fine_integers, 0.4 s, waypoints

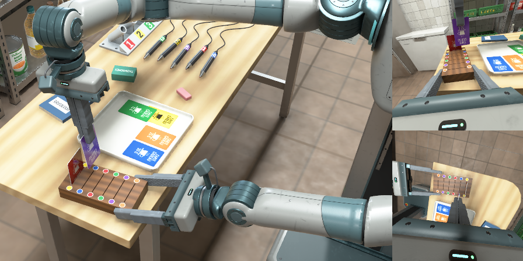R 503 -628 997, -1 11 -99, 9 -99 -11, 0. L 522 -518 881, 9 -93 -35, -99 -10 0, 88. Camera 1133 -100 1789, -66 -29 -69, -44 90 4
50301,-62784,99698,-30280,-1393,29,0,52179,-51753,88091,15527,-13990,10801,8780

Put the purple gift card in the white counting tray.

36480,-66207,96699,-24943,-259,8,0,52166,-51768,88106,15536,-13981,10811,7738
